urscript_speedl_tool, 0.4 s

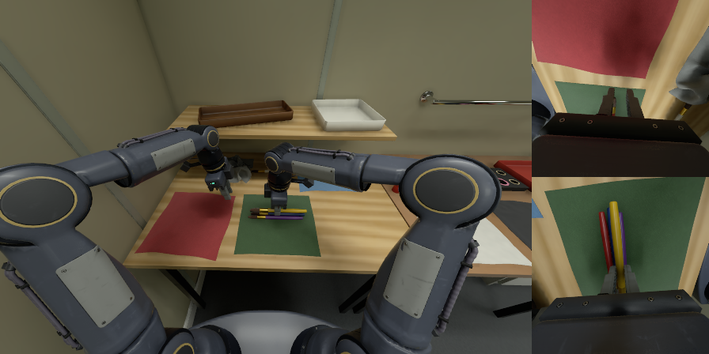R 40 502 384, 0 100 0, -3 0 -100, 14. L -133 462 423, 17 98 0, 2 0 100, 21. Base. Head 0 42. Camera 549, 0 67 74, 100 0 0

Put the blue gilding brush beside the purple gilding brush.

speedl(in_tool([-0.002, 0.000, 0.033, 0.00, 0.01, -0.01]), a=5) # right
rq_move(229) # right
speedl(in_tool([0.000, 0.000, 0.000, 0.00, 0.00, 0.00]), a=5) # left
rq_move(207) # left
set_base([0.000, 0.000, 0.000])
set_head([0.00, 0.00])
